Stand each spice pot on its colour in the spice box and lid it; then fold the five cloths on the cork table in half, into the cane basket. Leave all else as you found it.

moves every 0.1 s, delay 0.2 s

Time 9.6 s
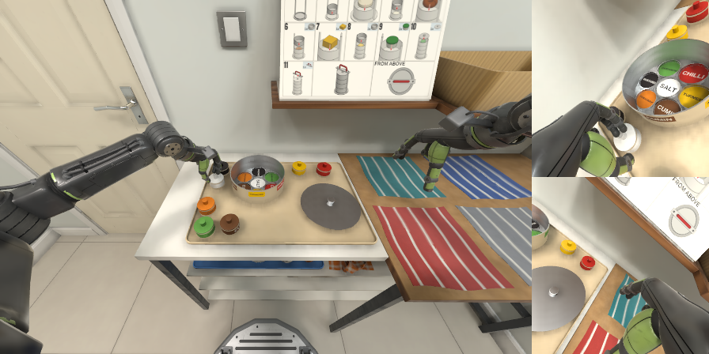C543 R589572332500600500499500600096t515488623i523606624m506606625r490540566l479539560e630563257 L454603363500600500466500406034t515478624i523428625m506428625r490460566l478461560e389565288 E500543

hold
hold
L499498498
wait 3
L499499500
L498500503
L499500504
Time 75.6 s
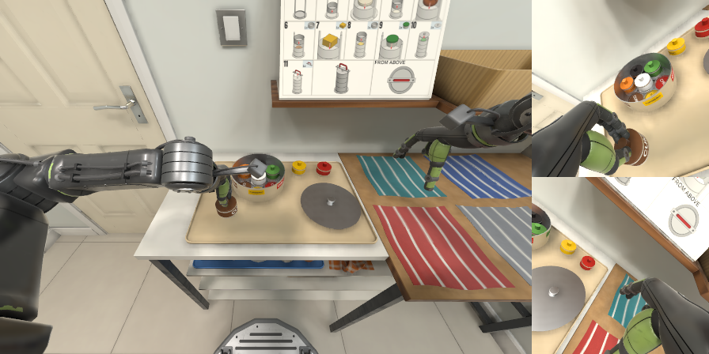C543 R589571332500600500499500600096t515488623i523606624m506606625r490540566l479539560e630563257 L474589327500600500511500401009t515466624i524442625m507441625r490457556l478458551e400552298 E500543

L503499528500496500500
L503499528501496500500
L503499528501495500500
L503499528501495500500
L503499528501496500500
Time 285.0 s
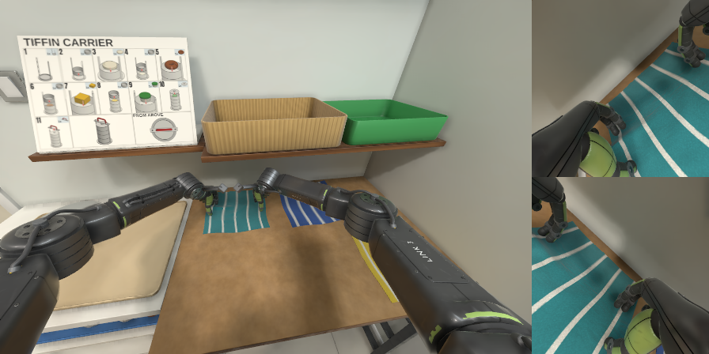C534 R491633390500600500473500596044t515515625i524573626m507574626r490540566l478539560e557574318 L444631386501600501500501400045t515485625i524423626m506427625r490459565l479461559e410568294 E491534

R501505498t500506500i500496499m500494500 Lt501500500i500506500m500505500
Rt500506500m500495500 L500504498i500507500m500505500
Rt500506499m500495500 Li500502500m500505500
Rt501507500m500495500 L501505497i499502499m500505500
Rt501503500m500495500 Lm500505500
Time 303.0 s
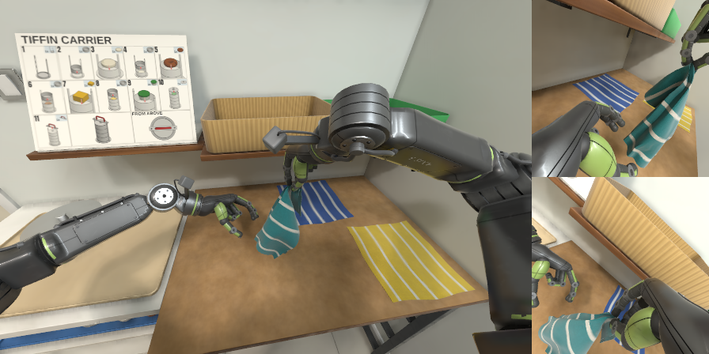C535 R516564332497600508473492596000t518540622i523556623m503545624r490543556l478542551e597544305 L488598335570558458449500414057t515490624i524417625m506417625r490460566l478461560e391574279 E491534

L511505495
L510506493500500500500
L510507492
L509507492
L509507492t500498500i500501500m500501500e502499502
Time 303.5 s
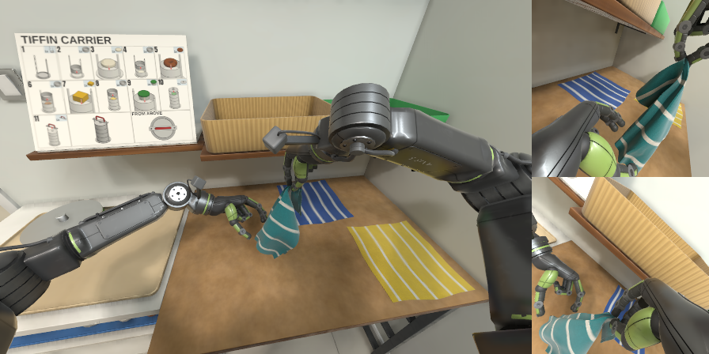C535 R516564332497600508473492596000t518540622i523556623m503545624r490543556l478542551e597544305 L495601333568558454444500417058t515490624i524417625m506417625r490460566l478461560e394577281 E491534

L508507493t500499500
L508505494
L505503496
hold
hold
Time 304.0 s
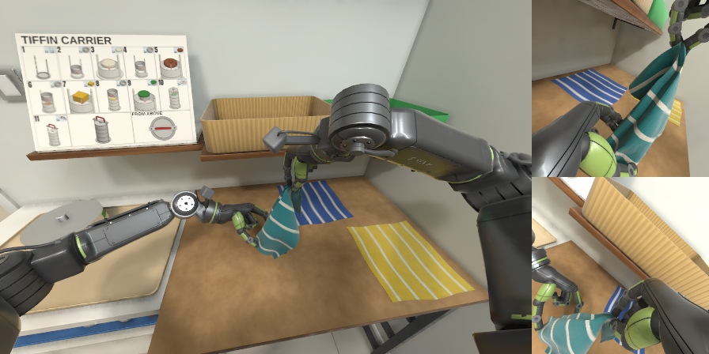C535 R516564332497600508473492596000t518540622i523556623m503545624r490543556l478542551e597544305 L499604330568558454444500417056t515489624i524418625m506418625r490460566l478461560e395577282 E491534

hold
hold
L500499500500504500500t500495500i500505500m500505500
L500499500500508500500
L501499500500509500500t500495500i500505500m500505500
L501499500500508500500t500496500i500505500m500505500
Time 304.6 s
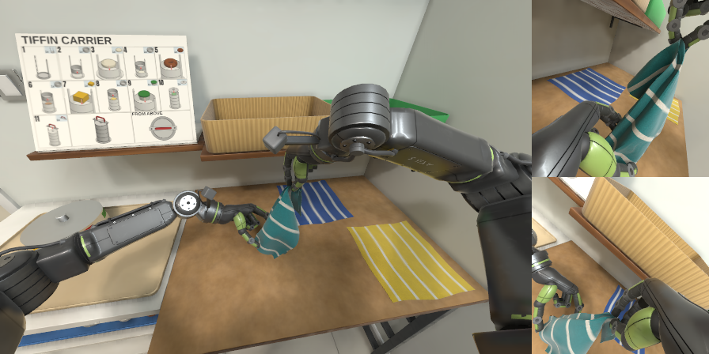C535 R516564332497600508473492596000t518540622i523556623m503545624r490543556l478542551e597544305 L499605330565558450439500421049t515485624i524421625m506421625r490460566l478461560e397578283 E491534

L500498499500505500500t500496500i500505500m500505500
L500499499500502500500t500496500i500505500m500505500
L499499499t500496500i500505500m500505500
Lt500496500i500505500m500505500
Lt500496500i500505500m500505500
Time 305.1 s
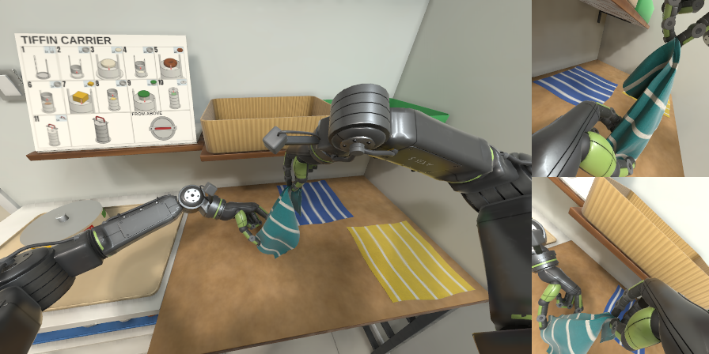C535 R516564332497600508473492596000t518540622i523556623m503545624r490543556l478542551e597544305 L499605330561557445433500426036t515480624i524429625m506429625r490460566l478461560e400579285 E491534

L500499499t500496500i500505500m500505500
Lt500496500i500505500m500505500
Lt500495500i500505500m500505500
Lt500495500i500505500m500505500
Lt500495500i500505500m500505500
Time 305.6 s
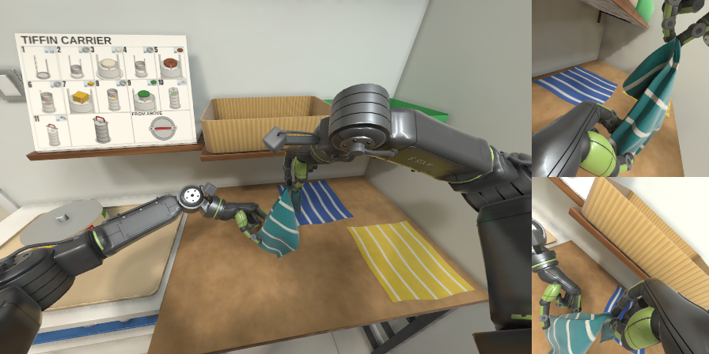C535 R516564332497600508473492596000t518540622i523556623m503545624r490543556l478542551e597544305 L499605330561557445433500426022t515474624i524437625m506436625r490460566l478461560e400579285 E491534

Lt500495500i500505500m500505500
Lt500495500i500505500m500505500
Lt500495500i500506500m500505500
Lt500495500i500506500m500505500
Lt500495500i500506500m500505500
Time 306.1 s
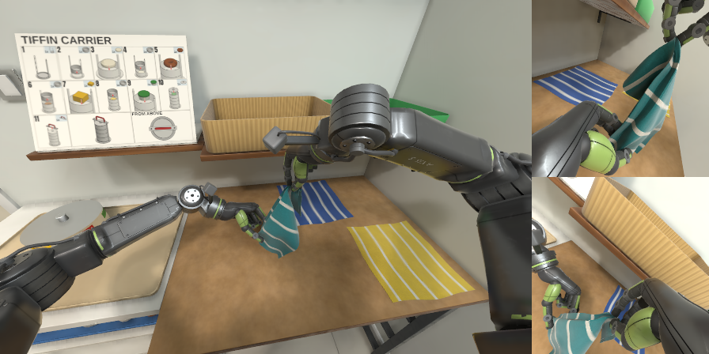C535 R516564332497600508473492596000t518540622i523556623m503545624r490543556l478542551e597544305 L499605330561557445433500426007t515466625i524444626m506444625r490460566l478461560e400579285 E491534

Lt500495500i500506499m500505500
Lt500495500i500506499m500506500
Lt500494500
Lt500492499
Lt500490497i498504498m499505497
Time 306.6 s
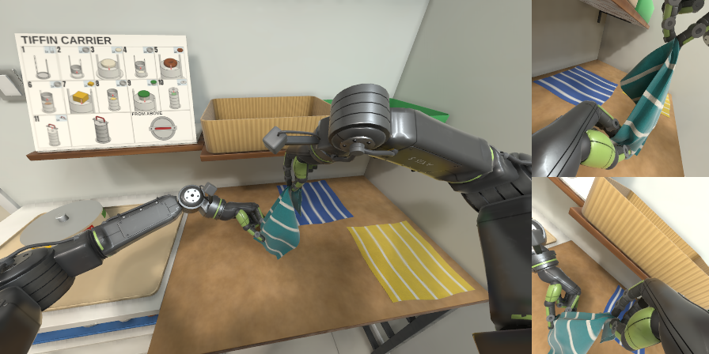C535 R516564332497600508473492596000t518540622i523556623m503545624r490543556l478542551e597544305 L499605330561557445433500426000t515464626i525451625m507450627r490460566l478461560e400579285 E491534

Lt501484495i497506498m499508496r500500498l501500498
Lt502478492i496509496m498511494r500500497
Lr500500497l501500497
Lr500500497
Lr500500497l501500498
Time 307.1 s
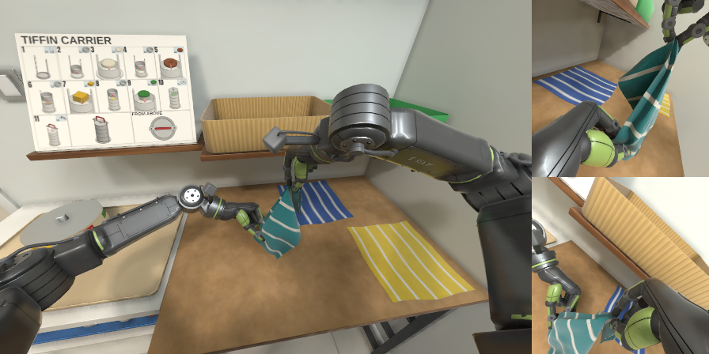C535 R516564332497600508473492596000t518540622i523556623m503545624r490543556l478542551e597544305 L499605330561557445433500426000t514462626i523451625m503452626r490460564l479461558e400579285 E491534

L499499498r500500497l500500498
Lr500500497l500500498
Ll500500498
Lr500499497l500499498
Ll500499498
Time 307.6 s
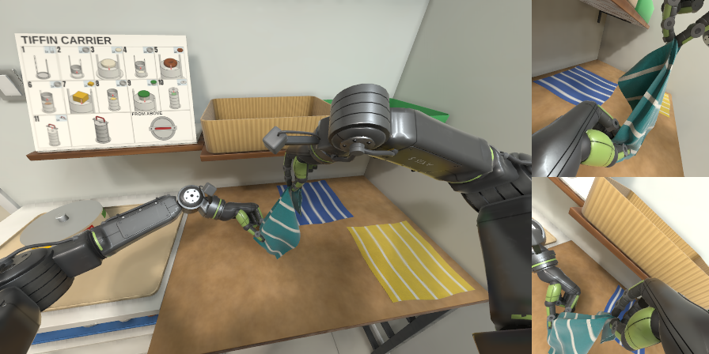C535 R516564332497600508473492596000t518540622i523556623m503545624r490543556l478542551e597544305 L498605330561557445433500426000t514462626i523451625m503452626r490460559l479460554e399579285 E491534

Ll500499498
R500499499 L498498499501499501500r499499499
R501500499501500500500 L497496498502498503500l500499499
L496495497503497504500r500499499l500499499
R501500498 L495495497503497504500r500499499
R501500498 L494495498503496504500
R501500499501499500500 L494495498503496505500r500498499
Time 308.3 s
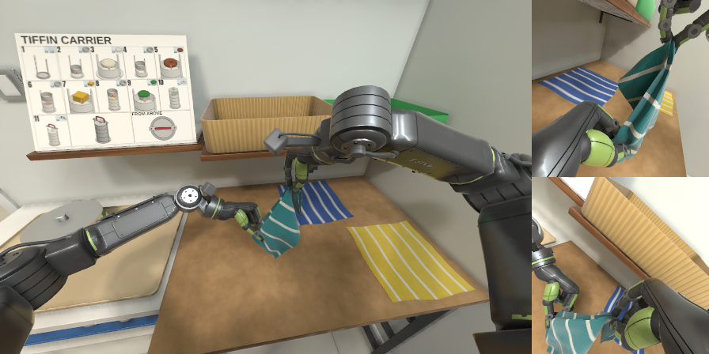C535 R517565332497600509473491596000t518540622i523556623m503545624r490543556l478542551e597544305 L497603330560562449436499423000t514462626i523451625m503452626r490458556l478458551e397576283 E491534

R502500499 L493494497503495506500
R503500499 L493492496504495506500
R502500498 L492491496505495506500
R502500498501500500500 L491490497505494507500
R502501499 L490488497505493508500e492474495
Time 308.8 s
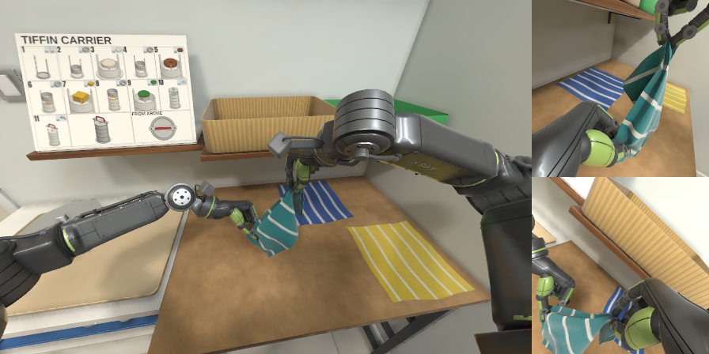C535 R518565332497600510472490596000t518540622i523556623m503545624r490543556l478542551e599545304 L493601329557571458443498418000t514462626i523451625m503452626r490457556l478458551e391568281 E491534

R503501499501499500500 L490487496505493509500e492471495
R503501498501499501500 L489486495506492509500e493470493
R503502498 L490485495506492510500e494474493
R503500498501500500500 L490482496506492510500e498475495
R503501498502499500500 L490482496506492510500
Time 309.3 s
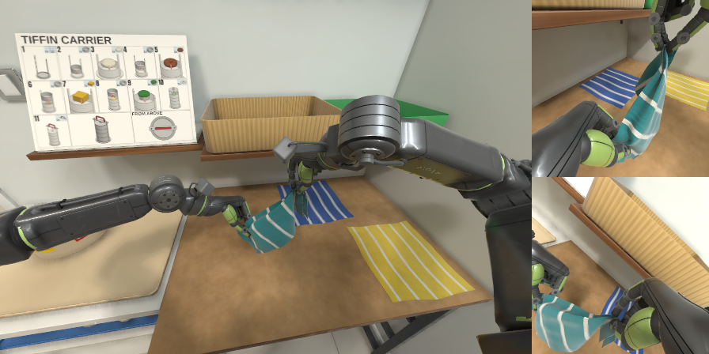C535 R519566332496599511471488595000t518540622i523556623m503545624r490543556l478542551e601546303 L488595328550583474455499411000t514462626i523451625m503452626r490457556l478458551e387552277 E491534

R504502498 L491482496506491511500
R504501499 L493481496506491511500
R503501499501500500500 L494480496507492510500
R503502499 L494481496507492509500
R503501498501499501500 L495482496506492509500
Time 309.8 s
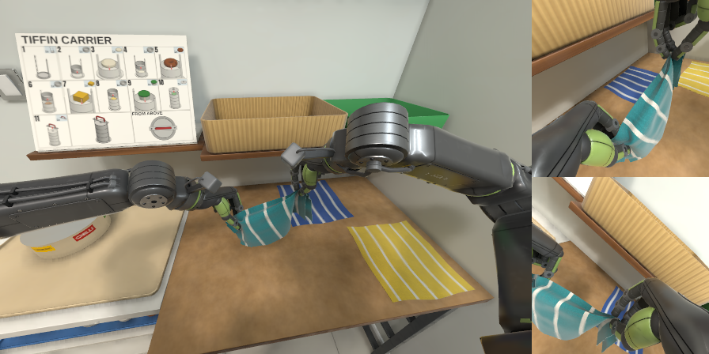C534 R521567332496599513471487595000t518540622i523556623m503545624r490543556l478542551e603548301 L482586327535593491470502405000t514462626i523451625m503452626r490457556l478458551e388540275 E491534

R503501498501499501500 L497483497505493509500
R503501499501500500500 L498484497505493509500
R502501499501500500500 L499486497505493508500
R502500498 L499488497504494507500e512481502
R502500498501499500500 L499489498504495507500
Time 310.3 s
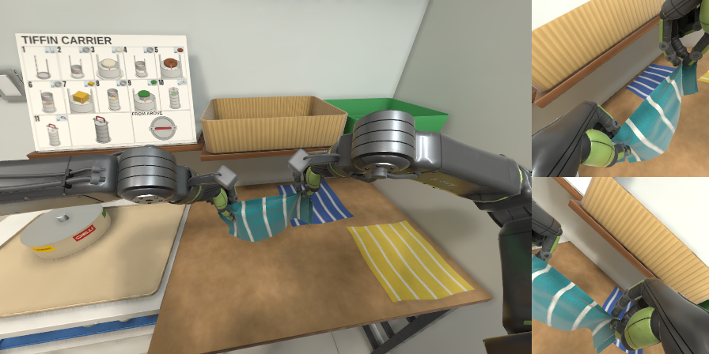C534 R523569332495599515470485594000t518540622i523556623m503545624r490543556l478542551e606549299 L480577326520598506484509402000t514462626i523451625m503452626r490457556l478458551e392530276 E491534

L499490498504495506500
R501500499 L500491498503496505500
R501500499501500500500 L500492498503496505500
R501500499 L500492498503496505500
R501500499 L500493498502497504500
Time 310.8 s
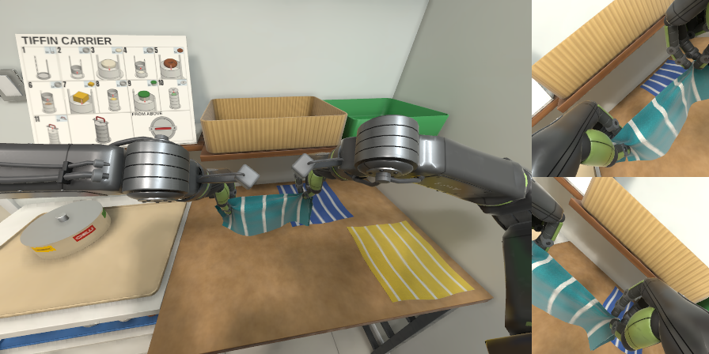C534 R524569332495599516469484594000t518540622i523556623m503545624r490543556l478542551e607550298 L479572326507599514492514401000t514462625i523451625m503452626r490457556l478458551e398522277 E491534

R501500498 L500494498502497503500
L500496498
hold
hold
hold
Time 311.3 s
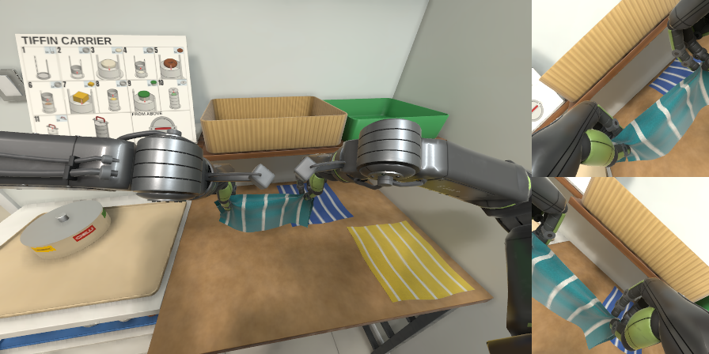C534 R524570332495599516469483594000t518540622i523556623m503545624r490543556l478542551e607550298 L479570325501598517496517402000t514462625i523451625m503452626r490457556l478458551e401519278 E491534

hold
hold
R499498499
hold
R499499499
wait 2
R499496499 L499496499
R499489499e501490499 L499490499e501489499
R500482499e501482499 L500482499e501481500
R500477499e501478499 L500476499e501477500
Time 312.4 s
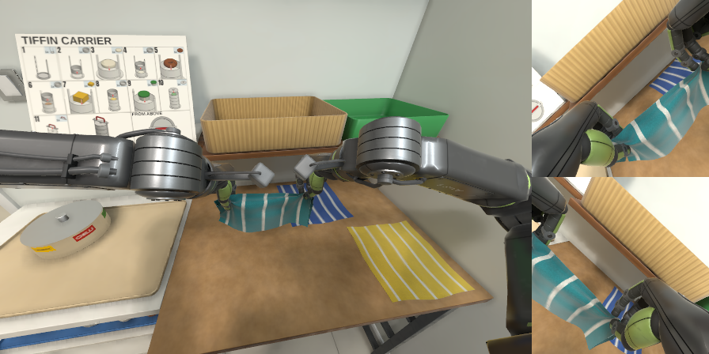C535 R524569332495599516469483594000t518540622i523556623m503545624r490543556l478542551e607549298 L479569325501599517496517402000t514462625i523451625m503452626r490457556l478458551e401519277 E491534

R499474498e500477500 L499473499e500477499
R499474498e499477500 L499474499e500477499
R499477499e500479500 L499477499e501479500
R500479499e500481500 L500479498e501481501
R500479499e500481500 L500480498e501481501
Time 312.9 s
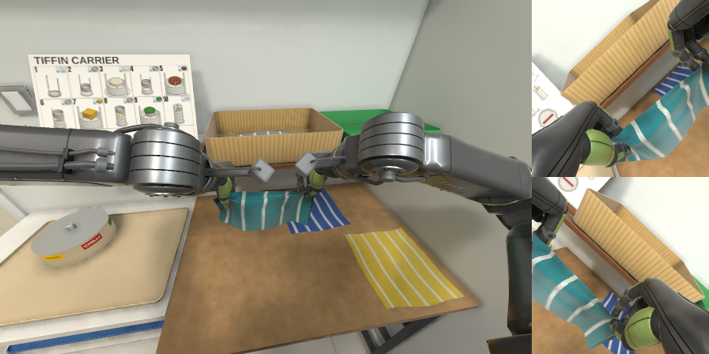C534 R524568332495599516469483594000t518540622i523556623m503545624r490543556l478542551e607549298 L479568325501598517496517402000t514462625i523451625m503452626r490457556l478458551e401518277 E491534

R499479499e501481500 L499480499e500480501
R499478498e500479500 L499478499e500479500
R499478498e501479499 L499478499e501479500
R500479498e501481499 L499479498e501480501
R500480499e501481500 L500480498e501480501
